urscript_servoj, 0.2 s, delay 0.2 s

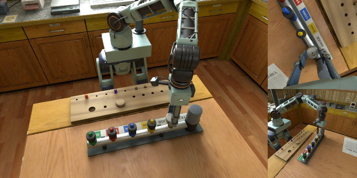R joints -48 60 -71 80 57 79 81, 596 95 111, 0 0 -100, -96 26 0, 48. Torso joints 353. Base. Camera 976 -139 694, -69 15 -71, 23 97 -2
servoj([-0.8308, 1.0457, -1.2446, 1.4016, 0.9885, 1.3790, 1.4127])
rq_move(167)
set_torso([0.353])
set_base([0.000, 0.000, 0.0000])

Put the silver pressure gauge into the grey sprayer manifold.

servoj([-0.8601, 1.1375, -1.3731, 1.4030, 1.1085, 1.4622, 2.2579])
rq_move(179)
